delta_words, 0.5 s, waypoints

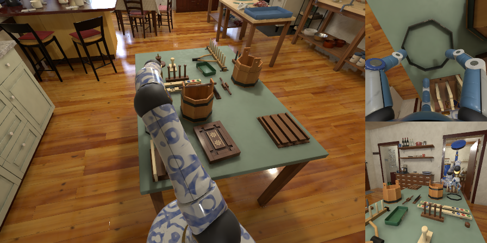R -128 613 667, -3 100 6, 82 6 -56, 88, tips 0 -52 146, 45 26 146, -45 26 147. Base. Camera 730, 0 72 69, 100 0 0

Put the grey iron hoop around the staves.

R down 49 tipnear 3 ccw 1 tipright 1 open 1t500500500i500500500m500500500 B500500500
